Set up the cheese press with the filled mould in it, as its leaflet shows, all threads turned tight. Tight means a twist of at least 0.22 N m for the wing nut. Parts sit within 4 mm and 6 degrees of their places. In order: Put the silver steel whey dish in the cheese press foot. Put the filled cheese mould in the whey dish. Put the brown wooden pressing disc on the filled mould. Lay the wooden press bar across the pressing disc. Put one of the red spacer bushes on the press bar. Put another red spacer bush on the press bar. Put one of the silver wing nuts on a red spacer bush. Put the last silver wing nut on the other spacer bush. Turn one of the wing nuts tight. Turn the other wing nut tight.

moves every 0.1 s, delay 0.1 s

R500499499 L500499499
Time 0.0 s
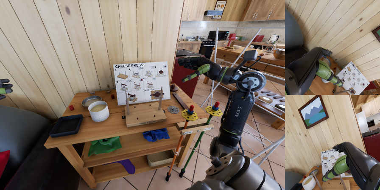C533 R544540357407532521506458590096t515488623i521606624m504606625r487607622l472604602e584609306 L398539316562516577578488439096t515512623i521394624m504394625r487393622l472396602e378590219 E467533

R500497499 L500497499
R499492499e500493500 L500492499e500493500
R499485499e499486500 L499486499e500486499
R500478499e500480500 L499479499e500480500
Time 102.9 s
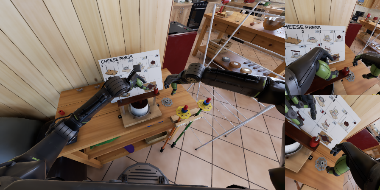C549 R540613357500600500467500594047t515516624i524578625m507578626r490540566l479539560e609556287 L497603354567570522532500405024t515481624i515426626m506457574r490460566l479461559e413606286 E502549

L451507503500491500500e469499479
L451507501500490500500e470498477
L452507498500490500500
L451509496500490500500
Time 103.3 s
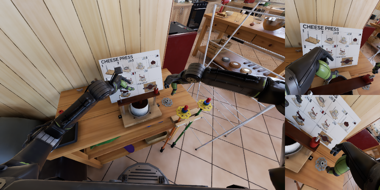C549 R540613357500600500467500594047t515516624i524578625m507578626r490540566l479539560e609556288 L475607355564570532545500411024t515481624i515426626m506457574r490460566l479461559e400605276 E502549

L452509494500490500500
L452509492500490500500
L453510490500490500500e472489470
L453510489500490500500e473486470
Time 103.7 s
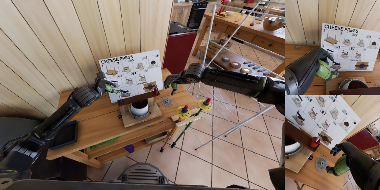C549 R540613357500600500467500594047t515516624i524578625m507578626r490540566l479539560e609556288 L454611353558570541558500418024t515481624i515426626m506457574r490460566l479461559e388602263 E502549

L454510488500490500500e475485469
L455511486500490500500e478483468
L455511484500489500500e479481467
L455511484500489500500e481478468
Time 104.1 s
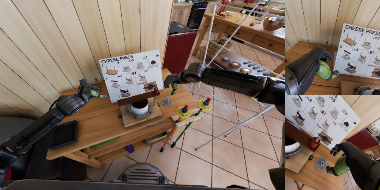C549 R540613357500600500467500594047t515516624i524578625m507578626r490540566l479539560e609556288 L434616347551570550570500428024t515481624i515426626m506457574r490460566l479461559e377594249 E502549

L456512483499489501500
L456512482499489501500
L456512482500490500500
L456512482500490500500
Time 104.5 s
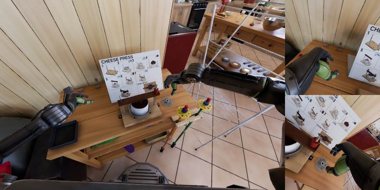C549 R540614357500600500467500594047t515516624i524578625m507578626r490540566l479539560e609556288 L414621341543570557580500440024t515481624i515426626m506457574r490460566l479461559e370584236 E502549

L456513481500489500500e496486473
L457513481500488500500e501496472
L456513481500488501500e505504471
L456513482500489501500e507507472
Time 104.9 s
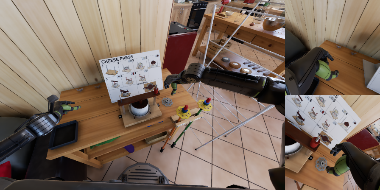C549 R540613358500600500467500594047t515516624i524578625m507578626r490540566l479539560e609556288 L395627333533570563589500454024t515481624i515426626m506457574r490460566l479461559e370581223 E502549

L456513483500489500500e508508476
L456512485500488500500e508508480
L456512486500488500500e507507485
L457512488500489500500e506506489
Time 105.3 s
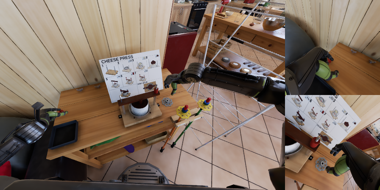C549 R540613358500600500467500594047t515516624i524578625m507578626r490540566l479539560e609556288 L375633327522570568595500470024t515481624i515426626m506457574r490460566l479461559e374583214 E502549

L465510490500491501500e504504493
L475506493500493501500e503504497
L488503496
L497500498
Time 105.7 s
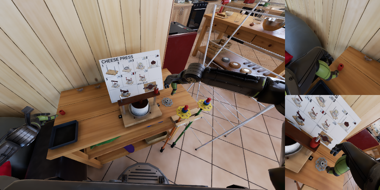C549 R540613358500600500467500594047t515516624i524578625m507578626r490540566l479539560e609556288 L363636324515571569598500479024t515481624i515426626m506457574r490460566l479461559e375585212 E502549

L501498499
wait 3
L502498499
L503498499
hold
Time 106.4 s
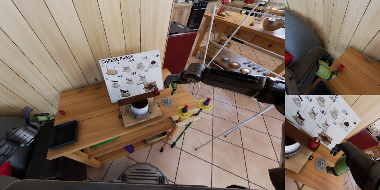C549 R540613358500600500467500594047t515516624i524578625m507578626r490540566l479539560e609556288 L363636324514571569598500479024t515481624i515426626m506457574r490460566l479461559e375585212 E502549

hold
L501498499
hold
L501501501
L502505505
L502510510
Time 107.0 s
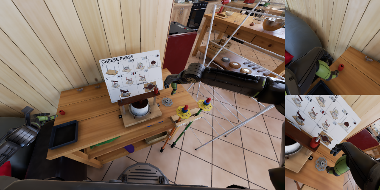C549 R540613358500600500467500594047t515516624i524578625m507578626r490540566l479539560e609556288 L363637325514571569598500479024t515481624i515426626m506457574r490460566l479461559e375586213 E502549

L502514514
L503514515
L503512512e501508515
R501499499 L503510509e501507512
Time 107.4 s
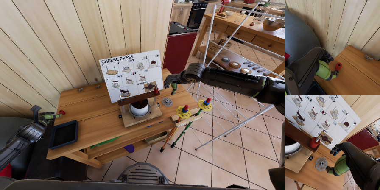C549 R540613358501600500467500594047t515516624i524578625m507578626r490540566l479539560e609556288 L364643331514571569598500479024t515481624i515426626m506457574r490460566l479461559e376591220 E502549

L503508508
L503507507
L502504506
L501502504
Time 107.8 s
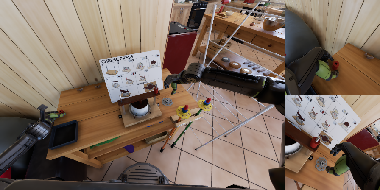C549 R540613358500600500467500594047t515516624i524578625m507578626r490540566l479539560e609556288 L365647335514571569598500479024t515481624i515426626m506457574r490460566l479461559e377594224 E502549

L501500501
hold
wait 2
L501499499t500495500i500506500
L501500499
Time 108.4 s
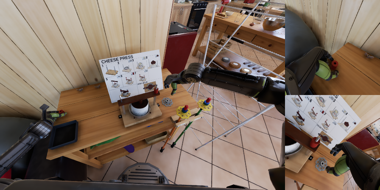C549 R540613358500600500467500594047t515516624i524578625m507578626r490540566l479539560e609556288 L365648336514571569598500479024t515481624i515426626m506457574r490460566l479461559e377595224 E502549

L501500499i500506500
L501500499t500496500i500506500
L501500499t500496500i500506500
L501500499t500496500i500506500
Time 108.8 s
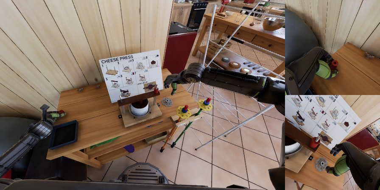C549 R540613358500600500467500594047t515516624i524578625m507578626r490540566l479539560e609556288 L365648336514571569598500479015t515475624i515434626m506457574r490460566l479461559e377595224 E502549

L500500499t500496500i501507500
Lt499500500i501503500
Lt500495499i501507498
L501499499t501489497i502511496m500500497r500500497l500500497
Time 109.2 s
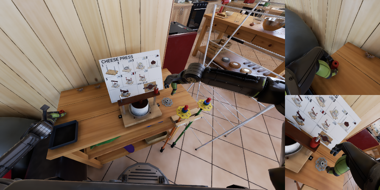C549 R540613358500600500467500594047t515516624i524578625m507578626r490540566l479539560e609556288 L365649336514571569598500479011t515474625i516438626m506457574r490460566l479461559e377595224 E502549

L501496499t502484496i502514495l501500497
L502491499t501485496i502513495m500500497r500500497
L504485499500501500500t501484496i501514495m500500497r500500497l501499498
L508482499500503500500i502514495m500500497l501500498
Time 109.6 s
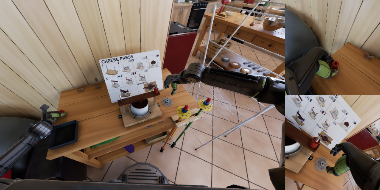C549 R540613358500600500467500594047t515516624i524578625m507578626r490540566l479539560e609556288 L365647335514571569598500479009t515472624i516440625m506457571r490460563l479461557e377594224 E502549

L522479499500509500500m500500497r500500497l500500498e490481498
L536477498500514500500m500500497r500500497l500500498e489477497
L543476498500517500500e489476498
L545475499500518500500m500500497r500499497l500499498e490477500
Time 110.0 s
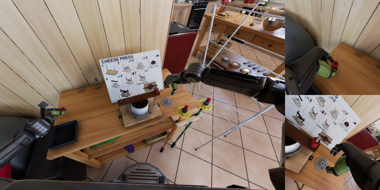C549 R540613358500600500467500594047t515516624i524578625m507578626r490540566l479539560e609556288 L376638335525571566594500465009t515472624i516440625m507456567r490460559l479460554e372585222 E502549

L545475499500518500500e491478503
L545476499501518500500t502485496m500500497l500499498e491477506
L544476499501518500500m500499498r499499499
L544476499500518500500
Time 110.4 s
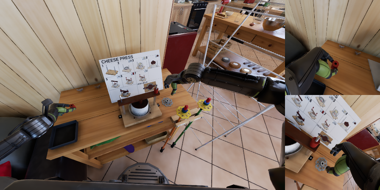C549 R540613358500600500467500594047t515516624i524578625m507578626r490540566l479539560e609556288 L396628335542571557581500441009t515472624i516440625m507456564r491459557l478459552e368575225 E502549

L544476499500518500500
L545476499500518500500t502484496m500499499r500498499l500499499e494478518
L545475499500518500500e494475521
L545476499500518500500e495477522
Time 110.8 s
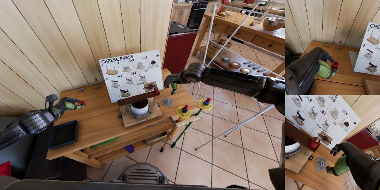C549 R540613358501600500467500594047t515516624i524578625m507578626r490540566l479539560e609556288 L416618334555571544562500422010t515472624i516440625m507455563r490457556l478458551e366566232 E502549

L545476499500518500500e497476526
L545475499501517500500
L545476499501517500500
L545477499500518500500
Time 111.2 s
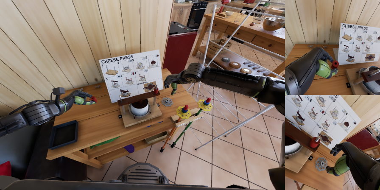C549 R540613358501600500467500594047t515516624i524578625m507578626r490540566l479539560e609556288 L436608334565571528540500408010t515472625i516440625m507455562r490457556l478458550e365554244 E502549

L545476499500518500500e508465536
L544476499500517500500
L536481499500514500500
L525486500500510500500
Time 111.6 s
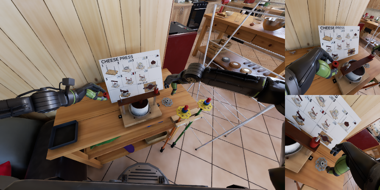C549 R540613357501600500467500594047t515516624i524578625m507578626r490540566l479539560e609556288 L455599333570571511515500401010t516472625i516440625m507455562r490457556l478458550e370539259 E502549

L513492499
L504496498
hold
hold
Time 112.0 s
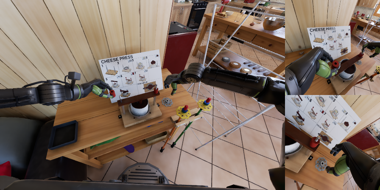C549 R540613357500600500467500594047t515516624i524578625m507578626r490540566l479539560e609556288 L460596333570571506509500400010t516472625i516440625m507455562r490457556l478458550e371536261 E502549

hold
hold
L500499500
hold
L500499499500501500500
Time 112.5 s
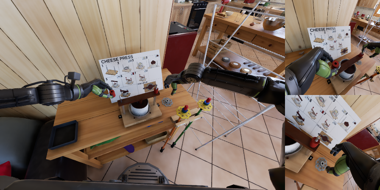C549 R540613357500600500467500594047t515516624i524578625m507578626r490540566l479539560e609556288 L459596333570571506509500400010t516472625i516440625m507455562r490457556l478458550e371536262 E502549

hold
L500499499
hold
L503499499
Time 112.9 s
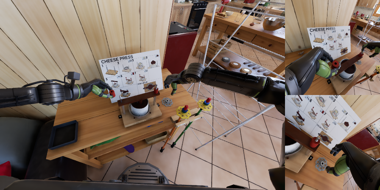C549 R540613357500600500467500594047t515516624i524578625m507578626r490540566l479539560e609556288 L459596333570571506508500400010t516472625i516440625m507455562r490457556l478458550e371536262 E502549

L507500500500500499500
L512500501499500498500
L516500502
L516501502499500499500
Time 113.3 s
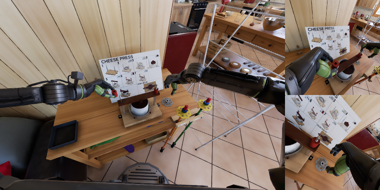C549 R540613357500600500467500594047t515516624i524578625m507578626r490540566l479539560e609556288 L464597334572570505508499400010t516472625i516440625m507455562r490457556l478458550e373536266 E502549

L512502502499500498500
L507503501e504500509
L503504501t503484496i502513496e505498508
L501504501e502499505
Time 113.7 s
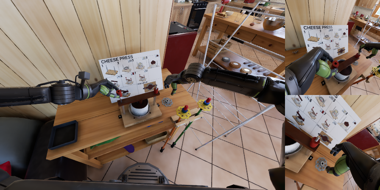C549 R540613357500600500467500594047t515516624i524578625m507578626r490540566l479539560e609556288 L467598335573568504508498400010t516472625i516439625m507455562r490457556l478458550e375537270 E502549

L500505500e502501504
L500504499e502500503
L500503498e501500502
L501501498e501500502
